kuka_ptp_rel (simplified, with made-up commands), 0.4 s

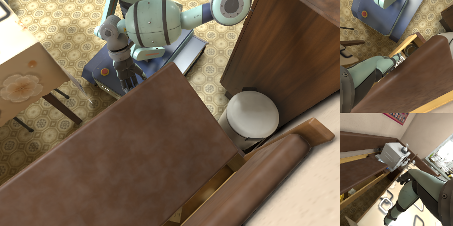R joints 106 20 -91 106 -112 88 -93, 533 10 997, 0 0 -100, 100 0 0, 96, tips 15 -12 123, 21 106 124, 4 106 125, -13 107 122. L joints 14 44 -56 112 8 -92 -54, 377 321 591, 40 81 -42, 7 43 90, 0, tips 64 -96 80, 23 -80 103, 5 -82 111, -13 -81 106. Torso joints 305. Camera 587 584 1241, -30 -21 -93, -57 82 0

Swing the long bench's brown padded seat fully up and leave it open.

L: PTP_REL {A1 -0.75, A2 11.75, A3 4.56, A4 13.47, A5 0.04, A6 -0.22, A7 1.41}
L: SET_index({index_x 0.1, index_y -0.2, index_z 1.6})
L: SET_middle({middle_x 0.0, middle_y -1.0, middle_z -0.4})
L: SET_ring({ring_x 0.2, ring_y 1.9, ring_z -0.5})
